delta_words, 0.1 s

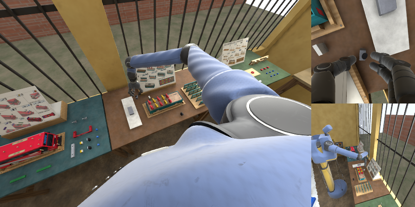R -203 845 667, -3 100 1, -100 -3 -1, 36, tips 0 -30 176, 15 29 178, -15 29 178. Base. Head -27 57. Camera 918, 0 84 55, 100 0 0

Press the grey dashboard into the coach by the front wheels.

R left 1 down 7 away 1 tipaway 0 open 1t500500500i500500500m500500500 B500500500
